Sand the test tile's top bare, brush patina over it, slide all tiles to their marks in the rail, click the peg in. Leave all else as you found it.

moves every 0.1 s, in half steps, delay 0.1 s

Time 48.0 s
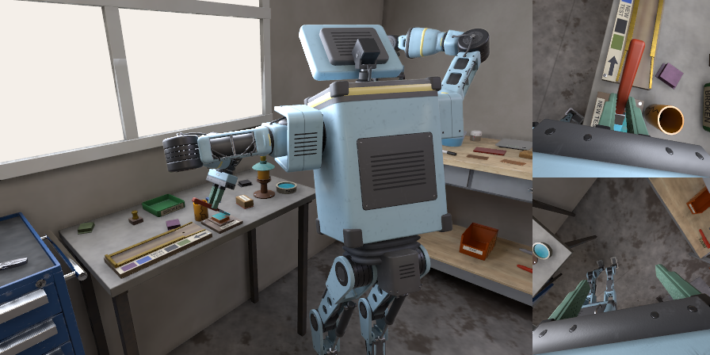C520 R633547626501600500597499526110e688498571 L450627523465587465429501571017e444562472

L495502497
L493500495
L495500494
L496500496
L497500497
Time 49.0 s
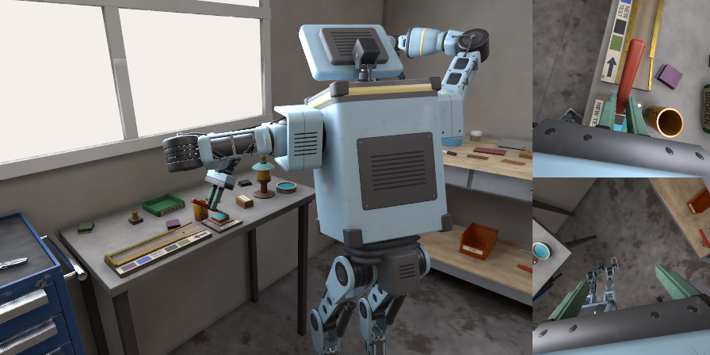C520 R633547626501600500597499526110e688498571 L449627523465587465429500571017e444562471

L502500509
L498500507
L494500505
L490500504
L490500504
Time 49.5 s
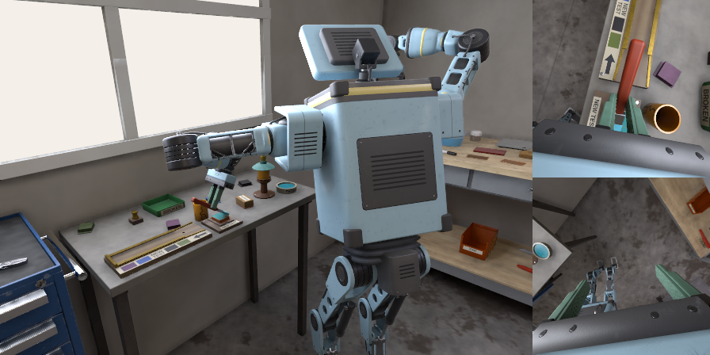C520 R634547626501600500597499526110e688498571 L449627525465587465429501571017e443562473

L490500504
L490500504
L494500502
hold
hold
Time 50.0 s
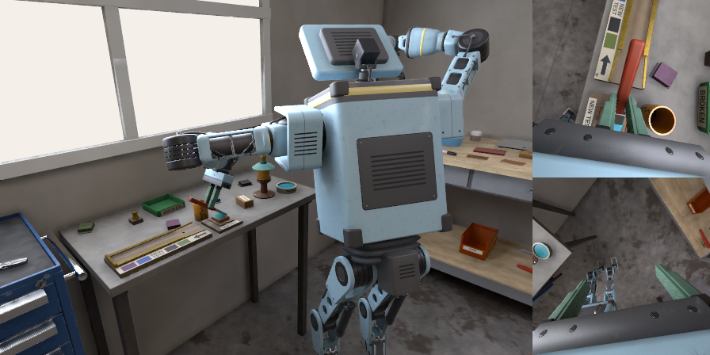C520 R633547626501600500597499526110e688498571 L447627525465587465429500571017e443562473

L501502499
L504504496
L509502492
L511502488
L511502488
L509502489
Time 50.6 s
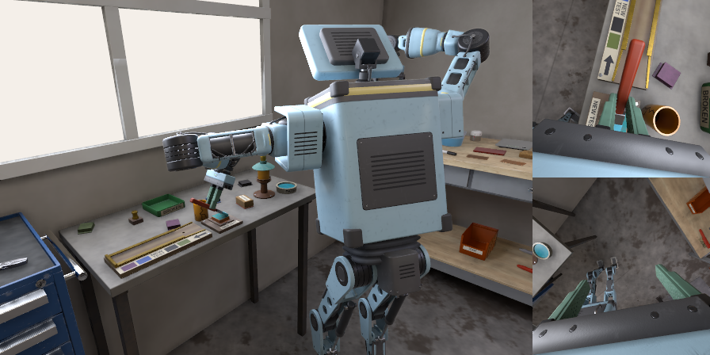C520 R634547626501600500597499526110e688498571 L449627524465587465429500571017e444562472

L503502492
L498502491
L493502493
L493502493
L499502499
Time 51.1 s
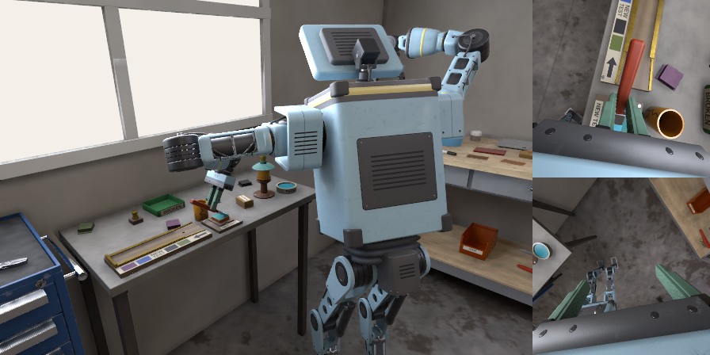C520 R634547626501600500597499526110e688498571 L449627522465587465430500571017e445561470

L504500504
L505500509
L505502509
L501502501
L496502496
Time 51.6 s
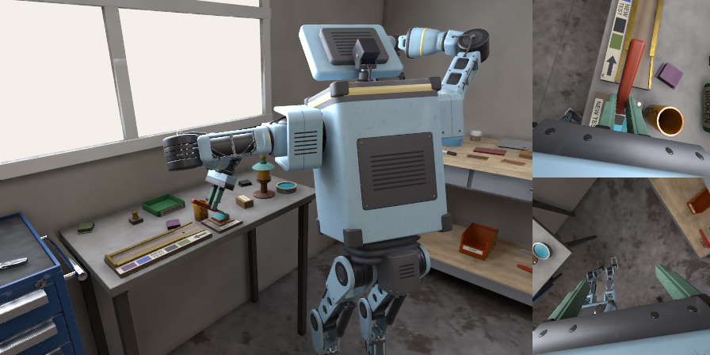C520 R634547626501600500597499526110e688498571 L450627523465587465429500571017e444561472

L492502494
L492500494
L492500494
L492500494
hold
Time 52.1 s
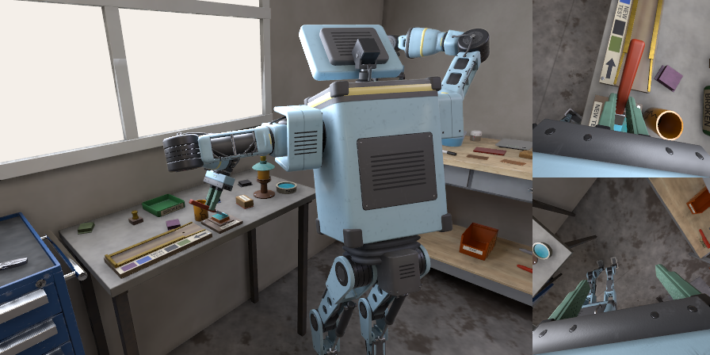C520 R634547626501600500597499526110e688498571 L448627522465587465429501571017e445561470

hold
hold
L500480508501504499500
L500462518503508497500e500504494
L501470540504518496500e494508514
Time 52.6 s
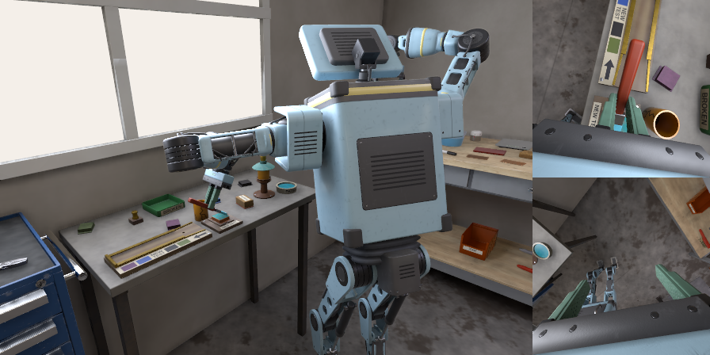C520 R633547626501600500597499526110e688498571 L447625522465587466431500572017e445561469

L499494559507528493500
L500508569508532491500
L502508571508534491500
L503508570506534489500
L502508568506534489500
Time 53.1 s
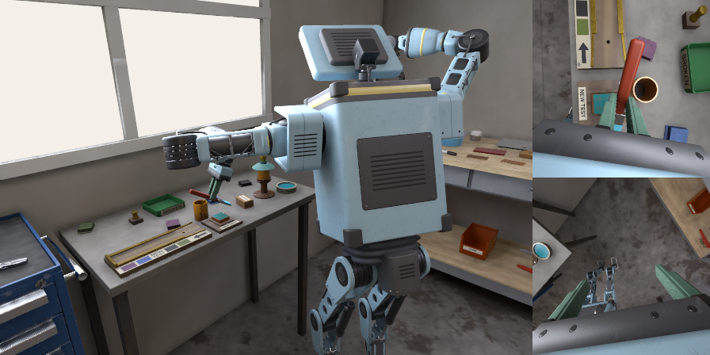C520 R633547626501600500597499526110e688498571 L448624539465592481453500588017e442562477

L503508570505534488500
L503508570505534488500
L503508570505534488500
L502506568503534489500
L503506570502534487500
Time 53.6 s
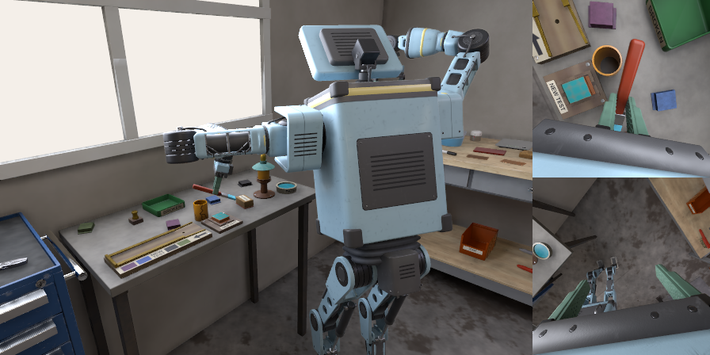C520 R633547626501600500597499526110e688498571 L448626557472596495483500598017e439561488

L505506568502532487500
L505506568502532487500e495492545
L505506565499534487500e497490551
L503506567499534487500e498492552
L505508565499534487500
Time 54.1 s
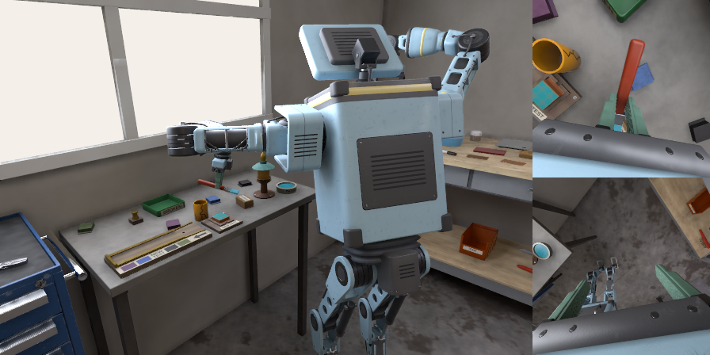C520 R634547626501600500597499526110e688498571 L449628576483599502514500599017e438560501

L506506567498534489500
L505504565495534488500
L505506565495534488500
L503506564495532488500
L503508564495532488500
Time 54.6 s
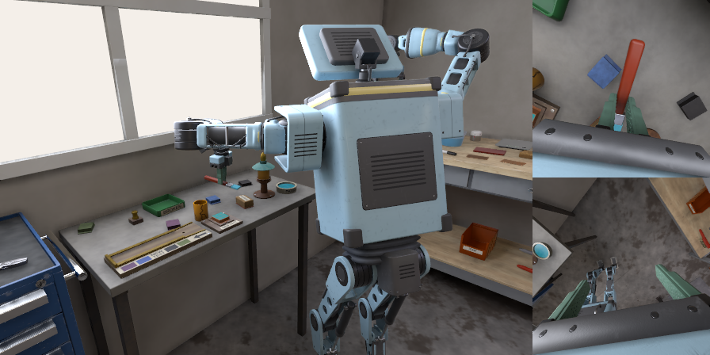C520 R634547626501600500597499526110e688498571 L450629592494600502542501591017e439559517

L503508564495534488500
L505510563495534491500
L504514561493534493500e528504574
L504520558492534491500e534506577
L502522557492532491500
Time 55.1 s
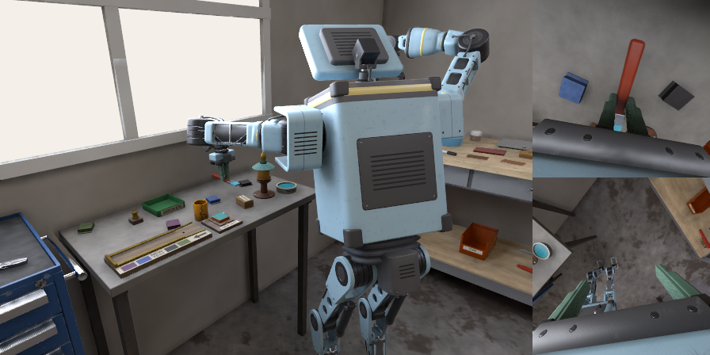C520 R633547626501600500597499526110e688498571 L451633611505600495570500572017e445561537

L502528547493528495500
L501530534495520497500
L500532521497512497500
L499534511499508499500
L500534506
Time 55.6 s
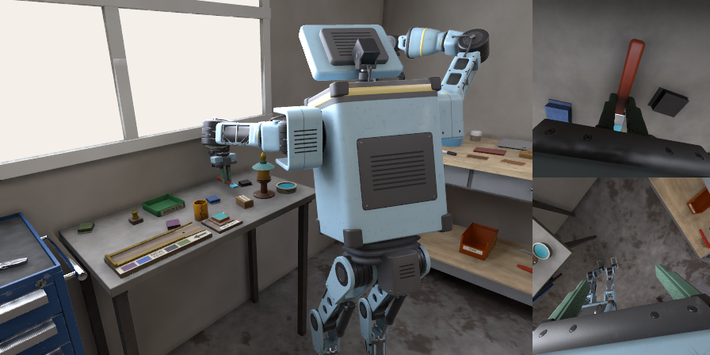C520 R634547626501600500597499526110e688498571 L452641620509599488583500557017e454566553

L500532503
L499518501
hold
hold
L499500499500500500520
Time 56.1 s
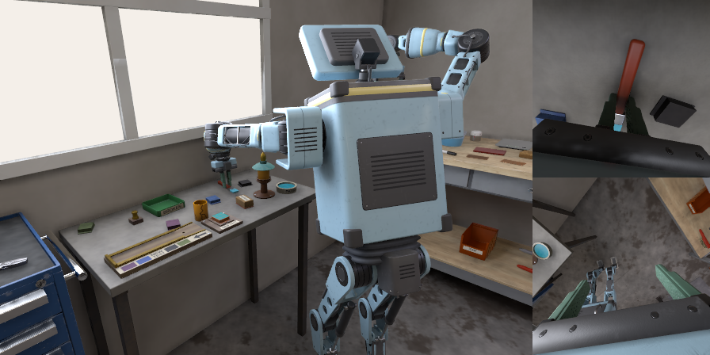C520 R634547626501600500597499526110e688498571 L452646621508599488583500556017e456569555

hold
L499498499
hold
hold
hold
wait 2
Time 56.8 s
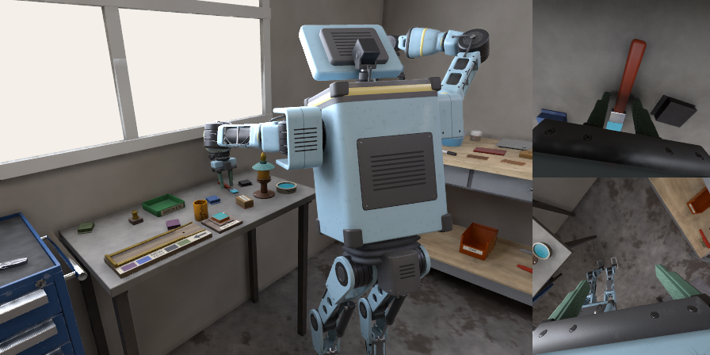C520 R634547626501600500597499526110e688498571 L452645621508599488583500556037e456569554

L500476497500498500500
L496450490500494500500
L486434469501484501500
L478436448501474501531
L471442435501466501500
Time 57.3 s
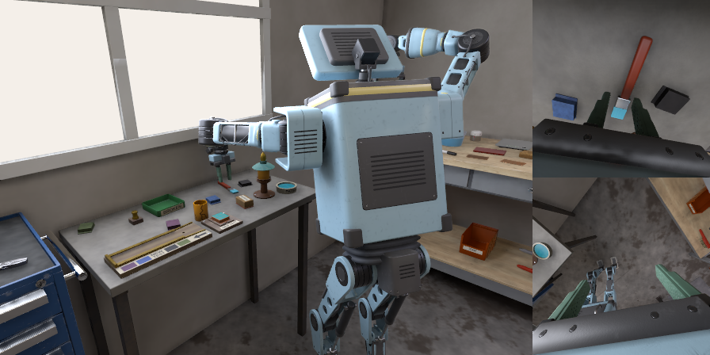C520 R634547626501600500597500526110e688498571 L450635616508599489578500562037e452564549

L469452429501464501500
L466468423501464501500
L465482419501464501500
L464492414503464503500
L463498410503464503500
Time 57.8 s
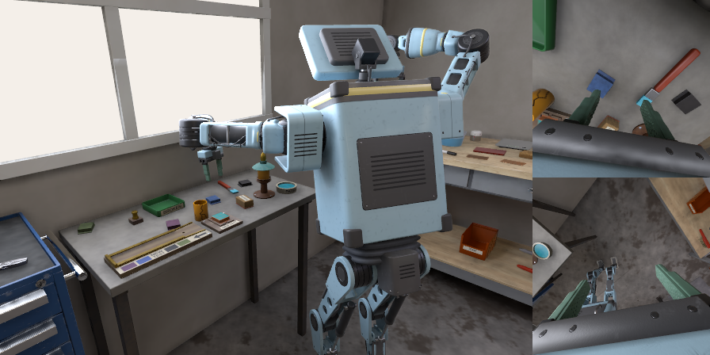C520 R634547626501600500597500526110e688498571 L442626598509599494556500583068e441559526

L461500409500464503500
L461500411500464503500
L461500411500464503500
L461502411500464503500
L461502411500464503500
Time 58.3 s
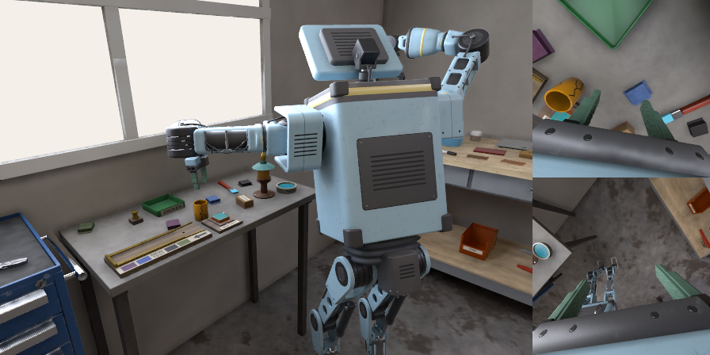C520 R634547626501600500597500526110e688498571 L431625571507600499522500598068e438560499

L461500411501464504500
L461500411500464503500
L461502409500466503500e522508422
L461508411498466504500e524512428
L463516413498464504500
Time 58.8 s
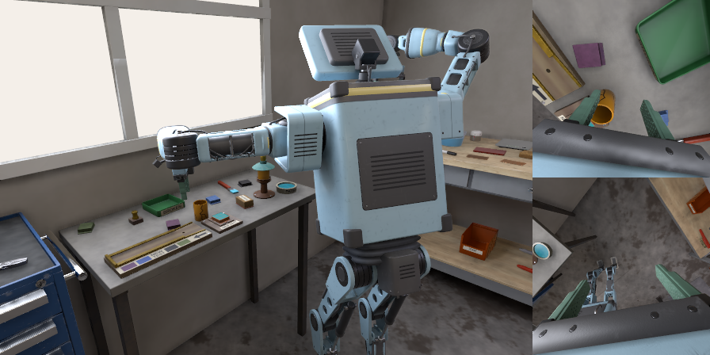C520 R634547626501600500597500526110e688498571 L420626547503600501488500599068e442561477

L464524417498464504500
L466536423497468503500
L477542451499478501500
L490542477499490501500
L496526493
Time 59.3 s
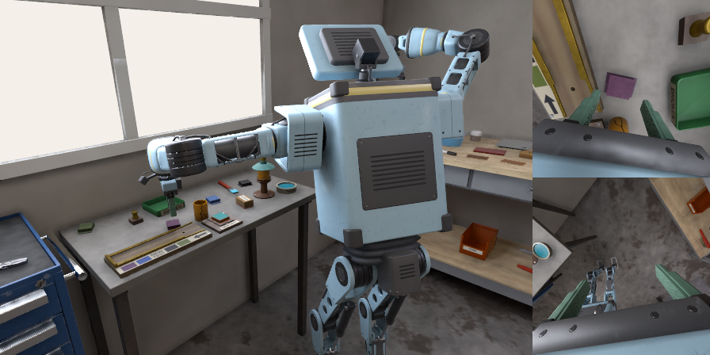C520 R634547626501600500597499526110e688498571 L412634529501600500462500593068e448562463

L499508499501500501500
hold
L500500500500500500500
hold
L500504500e500508500
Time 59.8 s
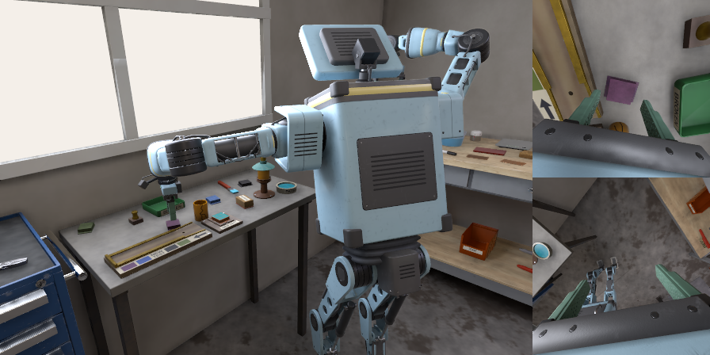C520 R634547626501600500597499526110e688498571 L412637528500600500462500592068e448562463

L500518500
L500532500
L500540500
L500536500
L500522500500498500500
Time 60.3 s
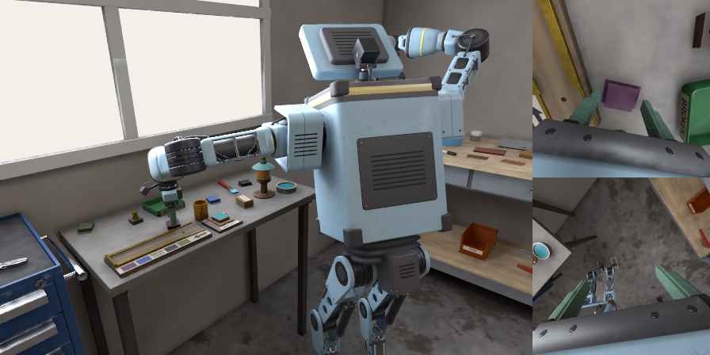C520 R634547626501600500597499526110e688498571 L412643528500600500462500592068e447563465

hold
L501500501500500500500
L500498500500500500469
hold
L500500500
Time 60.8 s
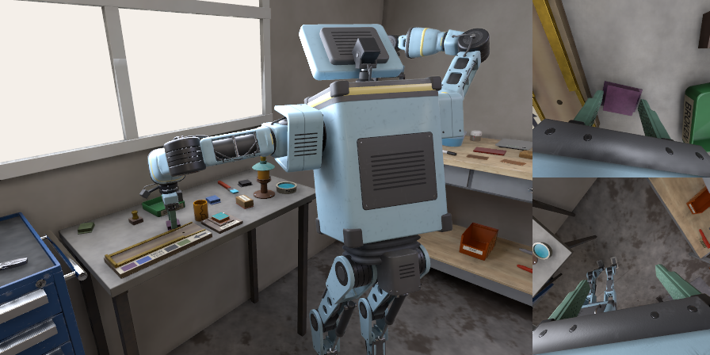C520 R634547626501600500597499526110e688498571 L412645528500600500461500592059e447563466

hold
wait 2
L503478497
L509456495500496500500
L522448483500486500500e522506462
L537452472500476500500
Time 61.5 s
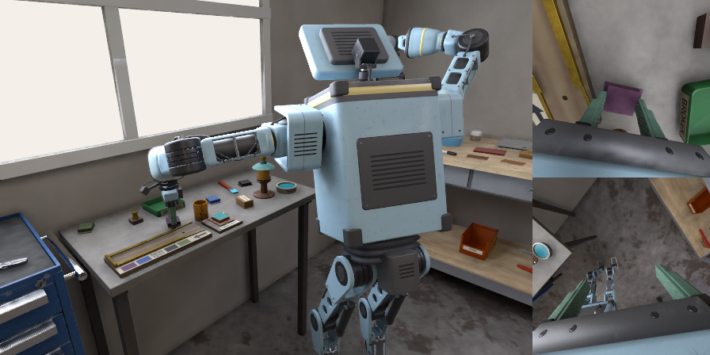C520 R633547626501600500597499526110e688498571 L413641528500600500460500592049e448562464

L550464463500470500500
L558480459499468499500
L561498457499468499500
L558508459500472500500e540504454
L540520473500480500500
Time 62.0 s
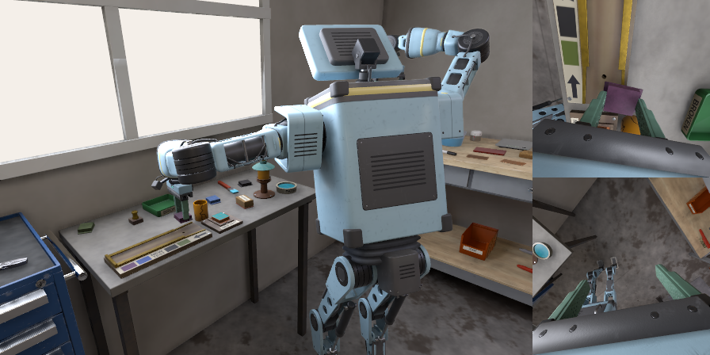C520 R634547626501600500597499526110e688498571 L426633518500600500437500578049e457562450

L522528486501488499500
L507522493
hold
L500500500
hold
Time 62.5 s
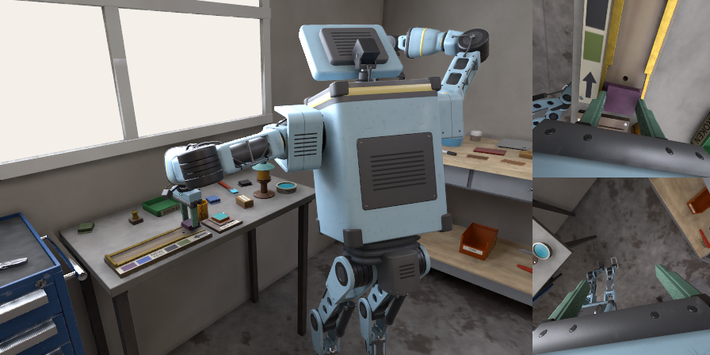C520 R633547626501600500597499526110e688498571 L432638514500600500430500571049e461563446

L500502500
L495514497497498500500
L488524489
L480518483
L475506474e509508492
L471502467
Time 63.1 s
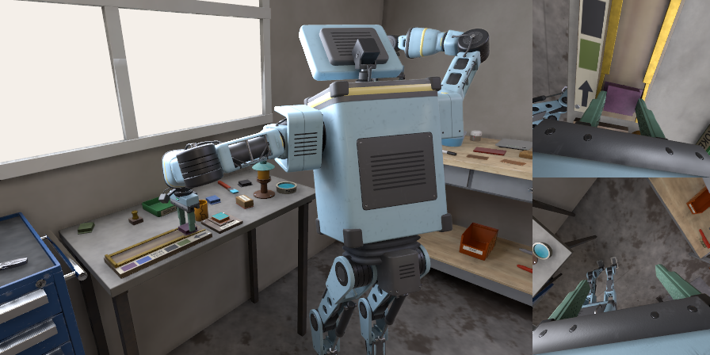C520 R633547626501600500597499526110e688498571 L430641512500600499429501571049e460563446

L465502464
L453502453
L441502440e510504491
L432502429e509508492
L429502429
